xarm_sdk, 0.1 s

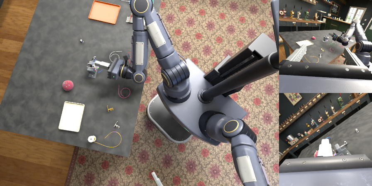R 302 -507 124, 50 -87 0, -75 -43 -50, 0. L 509 22 235, -24 -97 -7, -96 23 13, 110. Camera 374 -132 960, -14 -14 -98, -72 69 1
right.set_servo_cartesian([301.9, -506.7, 124.5, -90.2, -60.0, -150.0])
right.set_gripper_position(0)
left.set_servo_cartesian([509.2, 22.2, 235.0, 119.1, -81.7, -42.8])
left.set_gripper_position(850)

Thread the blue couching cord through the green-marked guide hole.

right.set_servo_cartesian([302.1, -506.7, 119.5, -90.3, -60.0, -149.9])
left.set_servo_cartesian([509.2, 22.4, 235.1, 119.0, -81.6, -42.8])
